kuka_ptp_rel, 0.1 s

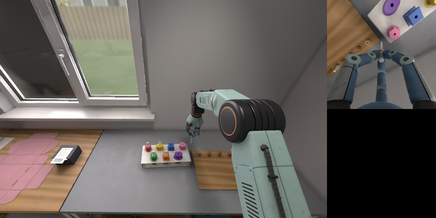R joints -5 42 72 0 61 -20, 605 52 218, -1 1 -100, 91 42 -1, 7, tips 0 -12 146, 9 5 147, -10 6 147. Torso joints 310. Base. Camera 57 213 799, 81 3 -58, 4 -100 0

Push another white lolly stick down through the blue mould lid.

PTP_REL {A1 -2.26, A2 0.75, A3 -1.34, A4 -0.20, A5 0.59, A6 2.34}
GRIP(0.0)
